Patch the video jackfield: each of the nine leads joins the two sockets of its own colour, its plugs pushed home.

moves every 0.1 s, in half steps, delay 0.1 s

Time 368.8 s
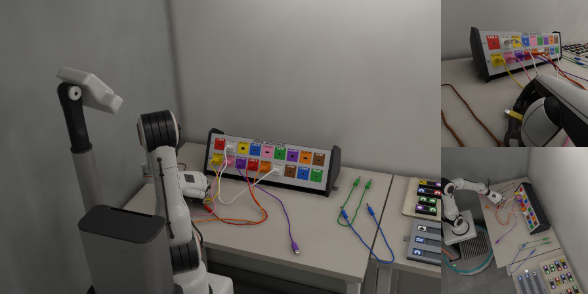C530 R450793676488590543597500526006t525546654i526585657m509562605r486557594l470555584e446664566

R500498500t500503500i500495500
Rt500504500i500495500
Rt500500501i501495500
R501500498t500503499i501496498m500500499r500500499l500500499
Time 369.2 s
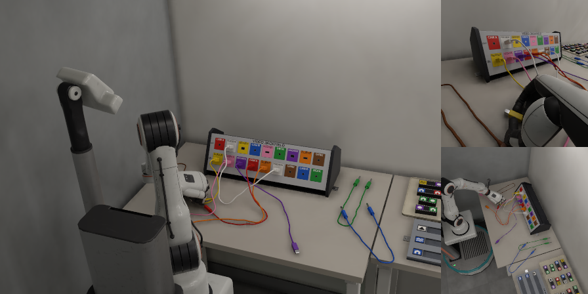C530 R450793676488590543597500526002t524548655i526581657m509562605r486557594l470555584e446664566

R501500498t501508497i502492496m500500496r500500496l500501497
Ri501493496m500500495l501501496
R501494498t500507498m500500495r500500496l501501496
R500488500498498499500m500500495r500500496l501501496
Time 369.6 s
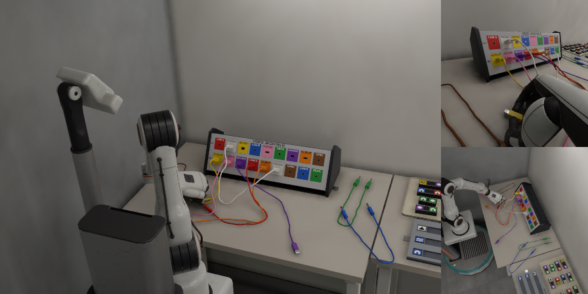C530 R450793676488590543597500526000t525549655i526580657m509562601r486557590l470556581e446664566

R499478504496496499500m500500496r500500496
R497468509492494499500t501507497m500500496r500501496l500501497
R492460516490490499500i501493497m500500496r500501496l500501497
R488456528489484496500t501508497m500500496r500501496l500501497
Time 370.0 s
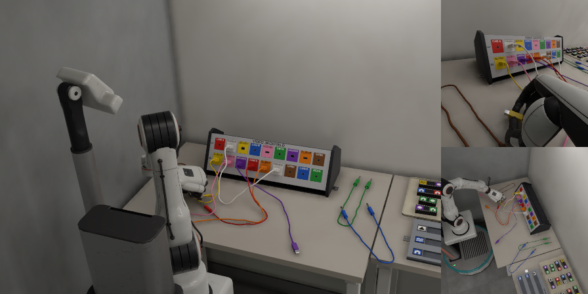C530 R449787677487592537595501531000t524549655i526580657m509562594r486558584l470558576e447663562

R485460537492476497500i501492496m500500496r500501496l500501497
R482466545496470499500m500501497l500501497
R484480541500472500500t502509496i502491495m500501497r499502498l500501498
R486492533502476501500t502510496i502490495m500502498
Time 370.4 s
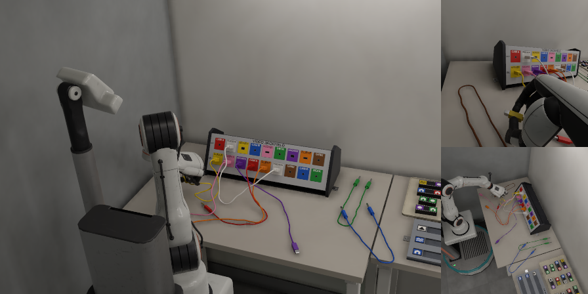C530 R445780685483594531588500547000t524550654i526580657m509563590r486559581l469559573e448663562

R495506521504484501500t502511495i502489494r499502499
R498516512506490502500
R499518502505496504500
R501512498
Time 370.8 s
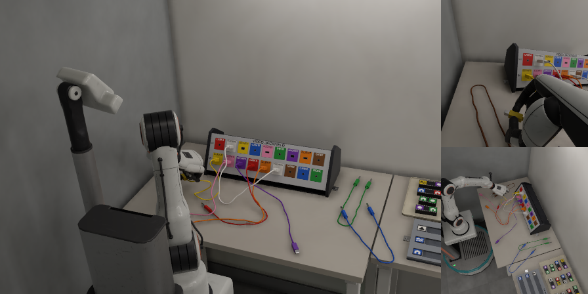C530 R443782690479593530582500557001t524550654i526580657m509564589r485560580l469559572e448664565

R503506497
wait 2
R501498498
hold
R504502506502496501500
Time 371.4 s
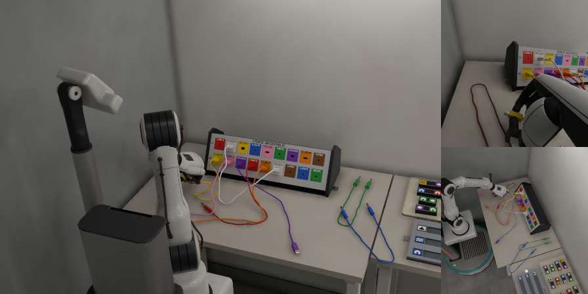C530 R443784690478593531583500556001t524550654i526580657m509564589r485561580l469559572e448664566

R507506515504490501500
R511510523506484502500
R512512527507480505500
R511514523505484504500
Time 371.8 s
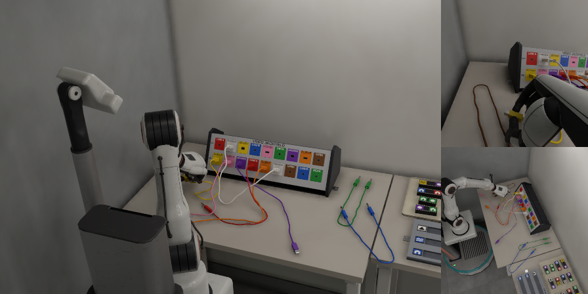C530 R444786694474591531577500564001t524550654i526580657m509564589r485561580l469559572e449665570

R508518513504490501500
R502520505
R500522500
R501518498
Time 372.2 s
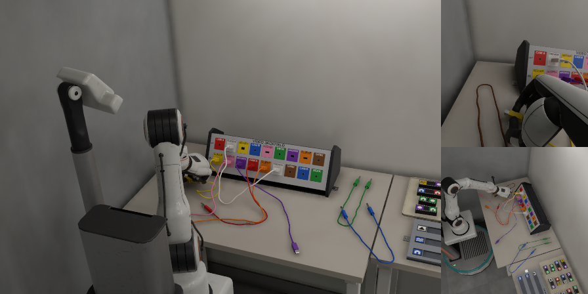C530 R445789697471591531573500569001t524550654i526580657m509564589r485561580l469559572e449666573

R501512498
R501506498
hold
hold
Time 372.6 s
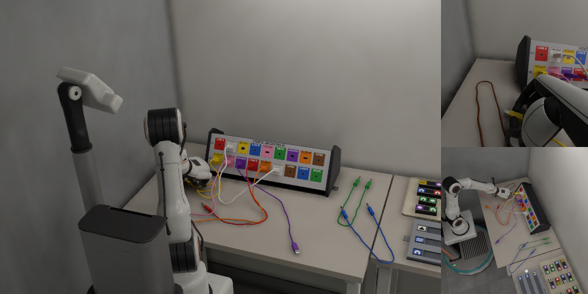C530 R445793697471590531573499569001t524550654i526580657m509564589r485561580l469559572e449666575

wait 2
Rt502509496i502491495m500499502l500500501
Rt501502498i501499497m500498507r500499502l501499502
Rt500495500i499508499m500501510r500497509l501497506
Rt500492501i498511500m500499513r500497512l501497510
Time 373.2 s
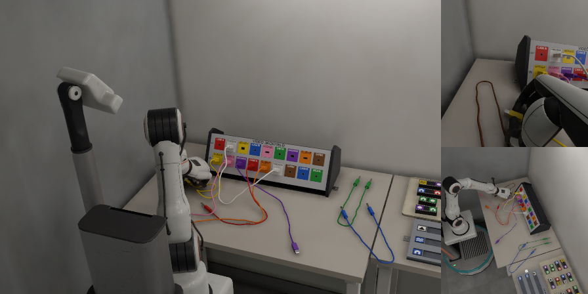C530 R445793697471590532573499568002t524549654i526582656m509563595r486559583l469558575e449666575

Rt500491502i498511501m500497507l501498510
Rt500496500i499505500m499498506r500500506l501499508
Ri500501500l501500505
Rm500501502l501500503
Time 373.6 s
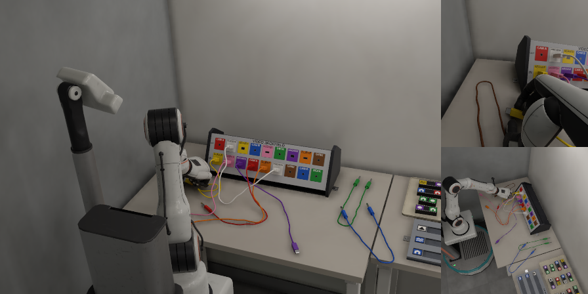C530 R445793697471590532573499568014t524541655i524592656m509561604r486557594l470555586e449666575

hold
Rm500501501
Rl500500499
hold
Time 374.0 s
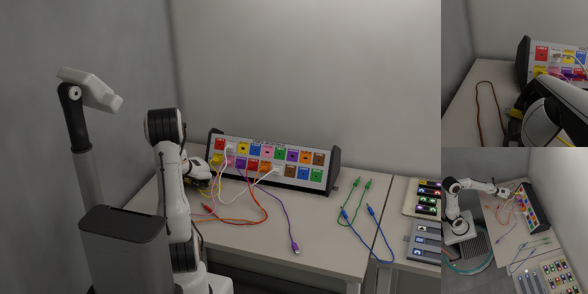C530 R445793697471590532573499568014t524542654i525592657m509562606r486557594l470555587e449666575

Rl500500498
Rl500500498
hold
hold
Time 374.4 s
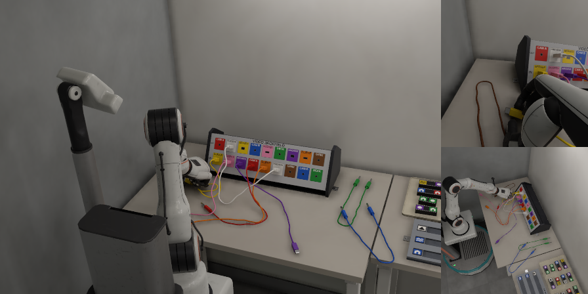C530 R445793697471590532573499568014t524542654i525592657m509562606r486557594l470555585e449666575

hold
hold
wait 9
R503498499498498499500
R502498501497500497500
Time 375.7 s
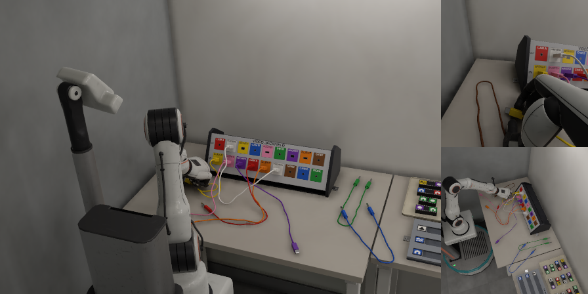C530 R445793697471591531573499569014t524542654i525592657m509562606r486557594l470555585e449666575

R504496501494500494500
R502496501489500490500
R504496499486500486500
R505496498484500486500
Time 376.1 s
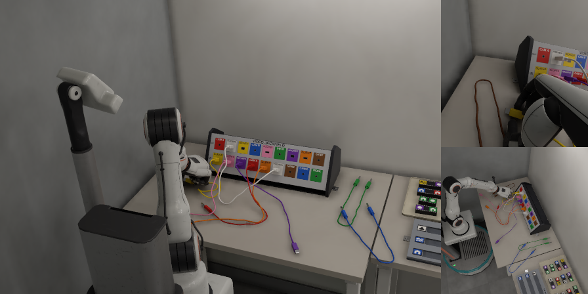C530 R446793697479595524573499569014t524542654i525592657m509562606r486557594l470555585e448667577

R508498494487500489500
R512498491492498493500
R514500490502498501500
R513498492511500510500
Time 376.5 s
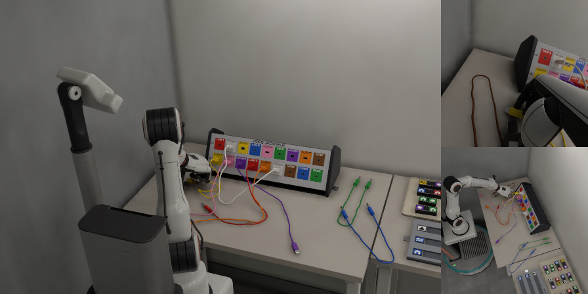C530 R449793695483597519572499569014t524542654i525592657m509562606r486557594l470555585e448667577

R509500493514500514500
R504500495514500514500
R501500496511500510500
R501500496506500506500
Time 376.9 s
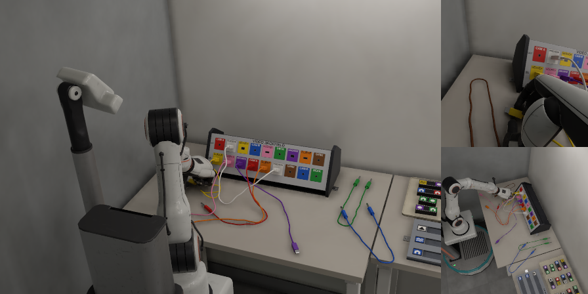C530 R449793695475593527572499569014t524542654i525592657m509562606r486557594l470555585e449666575

hold
hold
hold
R500492500t500496501i500503500
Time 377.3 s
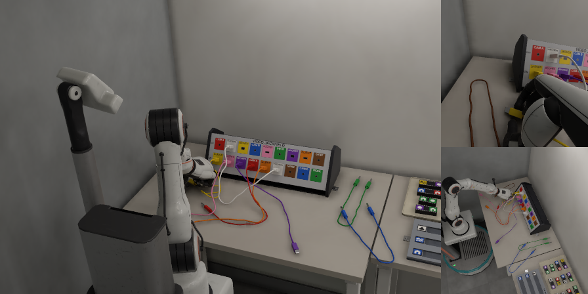C530 R449793695473592529572500569014t524542654i525592657m509562606r486557594l470555585e450666574

R501484498
R501476496t500497500
R500472494
R502476488i499500500
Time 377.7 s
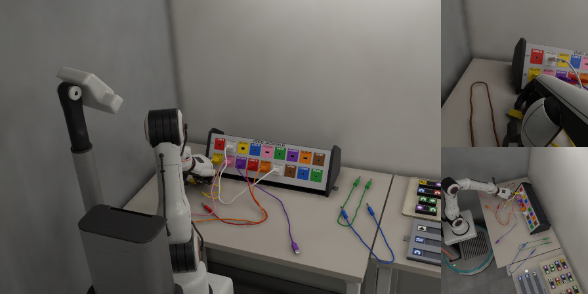C530 R449789695473592529572500569019t524538655i525595657m509562606r486557594l470555585e450665572

R504482482
R506486483
R505490485
R503494491
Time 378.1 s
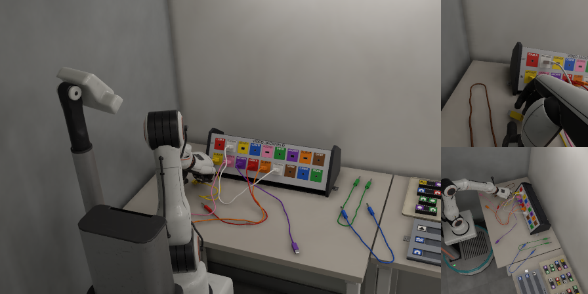C530 R450785691473592529572499569019t524538654i524595657m509562606r486557594l470555585e450664566

hold
hold
hold
hold
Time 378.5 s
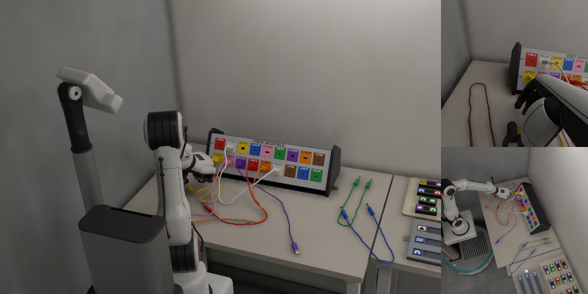C530 R450785691473592529572500569019t524538654i524595657m509562606r486557594l470555585e450664566

hold
R500498489502508501500t500502500i500498499m500500499r500500499
R500498477502516501500t500504499i501496498m500500497r500500497l500500498
R500496464502522501500t500502500i500498499m500500499r500500499l500500499
R501498456502528501500t500500501i500501501m500500501r500500501l501500500
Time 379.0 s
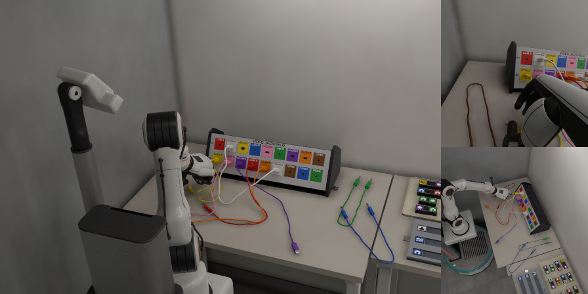C530 R450785688475591532578499563016t524540654i525593655m509562604r486557592l469555584e450663564

R498498451504532501500t500499501l501500501
R498498453501530503500
R499498461501524503500
R499500472499518502500
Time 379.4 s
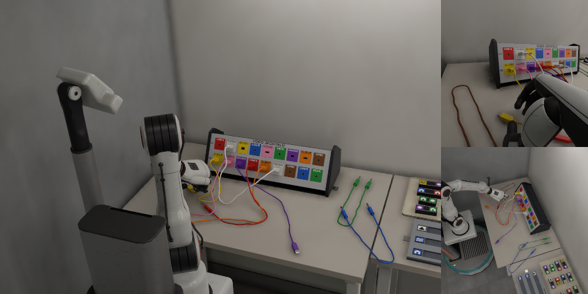C530 R450784678482590539590499544017t524540655i524594657m509562605r486557594l470555584e449663558

R501500485
hold
R501500498500500500500
hold
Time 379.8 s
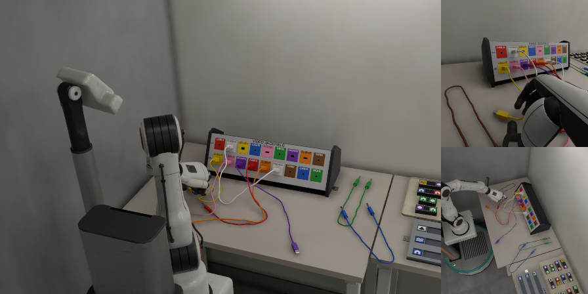C530 R450784676484590540592500538017t524540655i524594657m509562605r486557594l470555585e449662556

hold
R501498509496500499500
R498498518494502500500
R498500525492502499500
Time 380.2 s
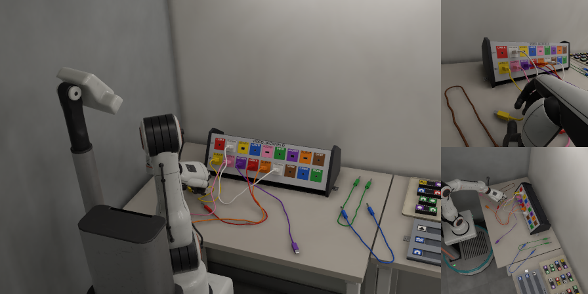C530 R450784678484591538593500538017t524540655i524594657m509562605r486557594l470555585e449663559

R498506525492500497500
R498518516496500499500
R501528504
R503530499
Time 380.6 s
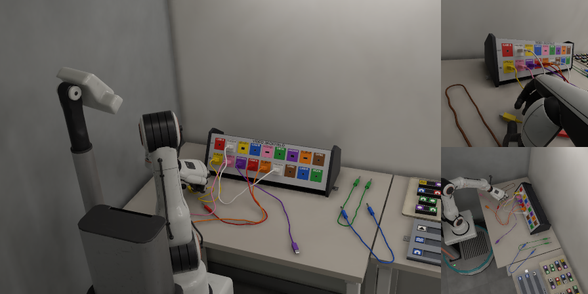C530 R449787681486593534593501537017t524540655i524594657m509562605r486557594l470555585e447664564

R503526499500500500500
R501520498
R501512498
R501506498
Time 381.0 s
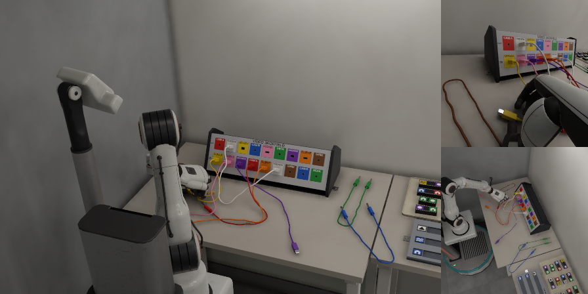C530 R449793681486593534593501537017t524540655i524594657m509562605r486557594l470555585e446665569

Rt500499500
hold
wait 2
R500502500504498501500
R497504501508496503500t500504499i500496499m500500498r500500498l500500499
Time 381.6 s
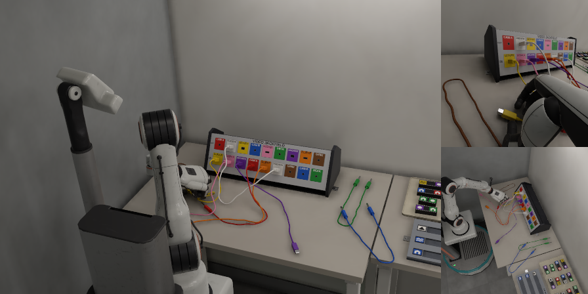C530 R449793682486593535593500537017t524539655i524594656m509562605r486557594l470555585e446665569

R495504502508496503500t501508497i501492497m500499495r500500496l500500496
R495504502507496505500t501510496i502490496r500500496l501500496
Rt500508498m500500495r500500496l501501496
Rt500506499i500495499m500500495r500500496l501501496
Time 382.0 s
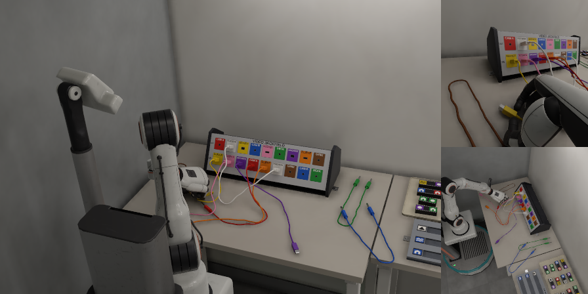C530 R448794682482590539592501540004t525548651i526585653m509561600r486557590l470556581e447665569

Rt499494504i498506504m500502505r500500503l500500503
Rt499491504i498508505m500502506r500501506l499500504
Rt499490503r500501507
Rt499493502i499504502m500500503r500500505l500500502
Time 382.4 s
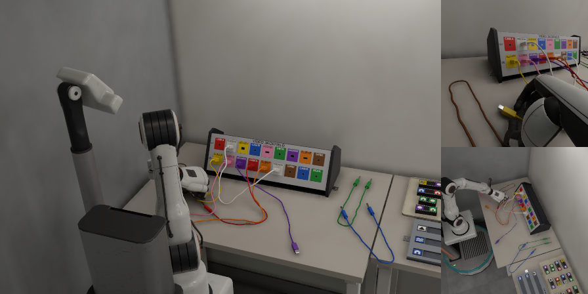C530 R448793683482590539592501540010t525545654i525589656m509563603r486557593l469556583e447665568

Rt499495502
hold
Rt499495501i499505501
Ri499505501r500500499
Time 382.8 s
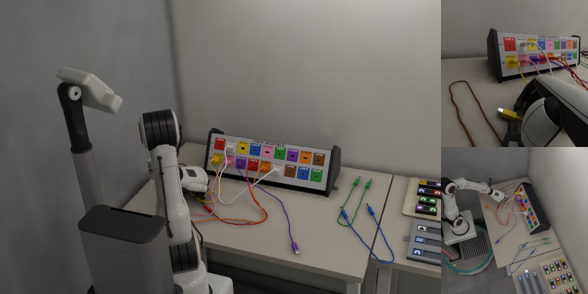C530 R448793683482590539592501540015t524541655i524591656m509562605r486557596l469556584e447664568

Rt499495501i499505501
hold
Rr499500499
R501498498r499500498
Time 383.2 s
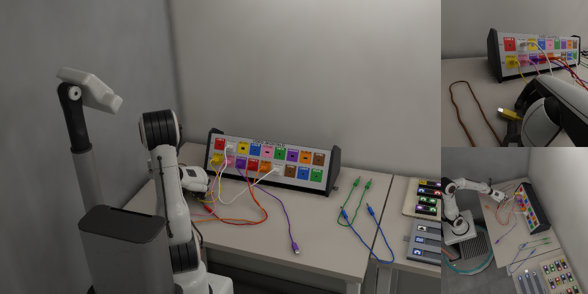C530 R448793683482590539592501540018t524538655i524594656m509562605r486557595l469556584e447664568

R501490498t499499502
R501478498t500501500i500501500r500500499
R502470501500502500500t501507498i501495498m500500498r501500498l501500499
R502476501500506500500t501511496i501491496m500499495r501500496l501501496
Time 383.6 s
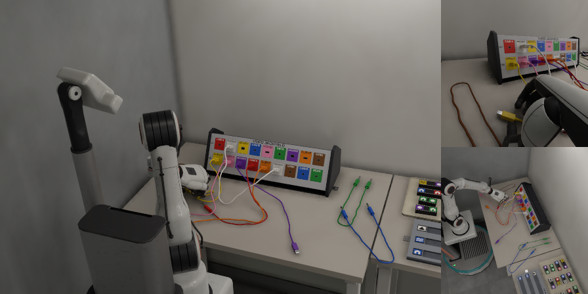C530 R448790682482590539592501540020t524538656i524596657m509562605r485557594l469556584e447664566

R499488502500508500500t500501499i500499499m500500501r501500500l501500501
R499504502498506499500t500502499i500498499m500500499r500500499l501500500
R500518500498504499500t500496502i499503502m500500503r499500502l500500502
R500522500l500499501
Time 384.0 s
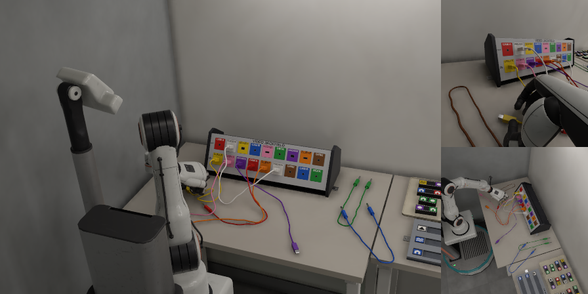C530 R448789683485591539593501536012t524543653i525591655m509562603r486557592l470556583e447664566

R501520498t500497501
R501514498r500500501
R503508499
hold
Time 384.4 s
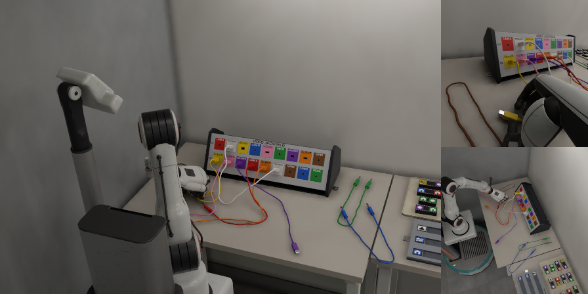C530 R448793683485591539594500535015t524541654i524593656m509561605r486557594l470555584e446665570

R501502498r500501500
hold
hold
Rt500505500i500496500
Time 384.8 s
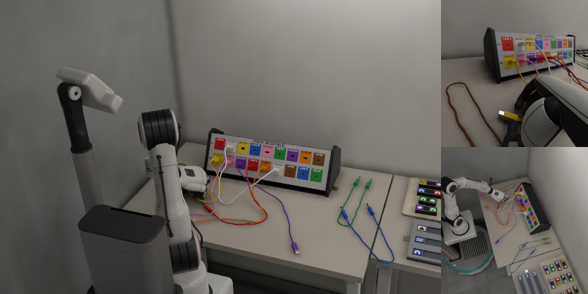C530 R448793683485591539594500535015t524540654i524593656m509561605r486557594l470555584e446665570

R499504497
R497504497i500496500
R497504497i501496501
Ri500496501
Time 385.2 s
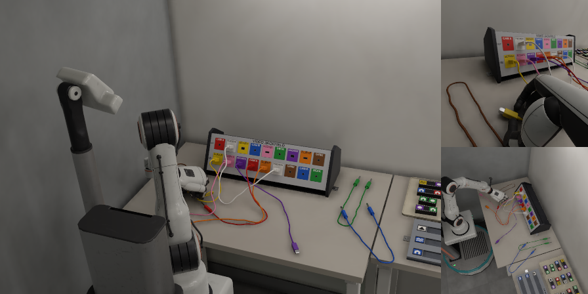C530 R448793683485591539594500535008t525546654i525588656m509561605r486557594l470555584e446665570

Rt499502501i500496501
Rt499503501i500496501
Ri501495500
Rt500503500i501495500
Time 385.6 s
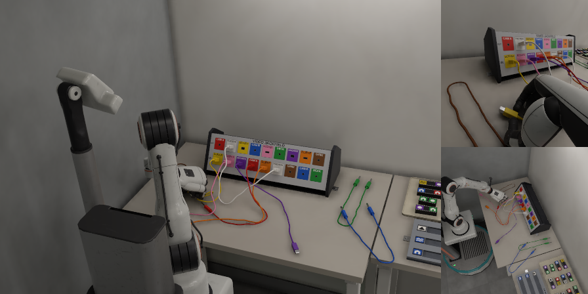C530 R448793683485591539594500535003t525548654i525583657m509561605r486557594l470555584e446665570

Rt500503500i501495500
Rt500501499i500498499
Rt500506498i500494497m500500497r500500496l500501497
Rt500508497i501493496r500500497l501500497
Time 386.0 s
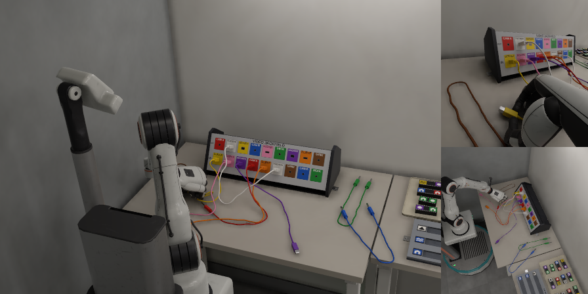C530 R447793683485591539594501535001t525548654i526580656m509561605r486557594l470555584e446665570

Rt500505499i501496498l501500498
R501502498503500497500t499500500i500503500m500500501r500500501l501500501
R501502498508500488500t499497501i499508501m500500503r500500503l500500503
R501500498511500481500t499496501i498508500
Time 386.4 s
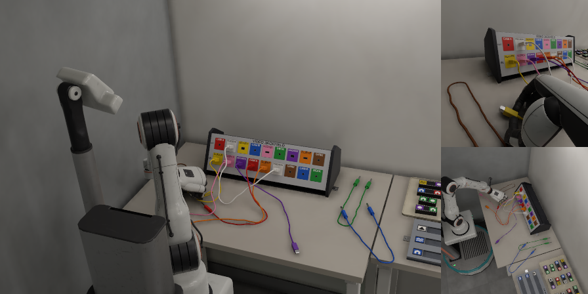C530 R448793683487590541594498535001t525549654i526582656m509561603r486557592l470556582e445665570

R501500498510500484500t499496501r500500502
R501500498505500491500t499496501i500501500
R501502498504500495500t499496502
hold
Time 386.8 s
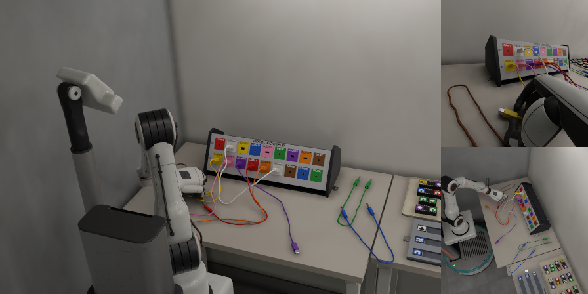C530 R448793683495589546593487535007t525547653i525588657m509561605r486557594l470555585e443666572

Rt499496502r500500499
Rt499496503
R501502498497500501500
R501504498494500504500t499495503
